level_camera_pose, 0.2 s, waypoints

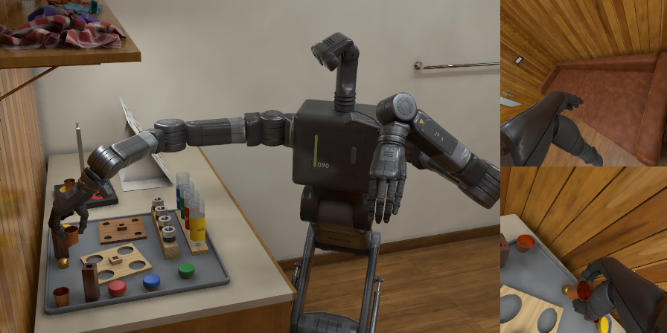R -480 719 1270, -8 99 15, -91 -1 -42, 30, tips 15 23 124, 24 68 125, 6 68 125, -10 43 56, -22 42 51. L 293 529 1074, 0 100 0, 30 0 95, 96, tips 15 12 123, 21 -106 124, 4 -106 125, -13 -107 122, -28 -104 102. Base. Camera 1665, 1 38 93, 100 -1 0
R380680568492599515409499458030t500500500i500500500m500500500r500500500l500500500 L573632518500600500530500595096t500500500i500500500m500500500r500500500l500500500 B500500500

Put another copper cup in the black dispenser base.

R381673581496599516403500475015t501515497i499492498m500494497r500501500l501499501
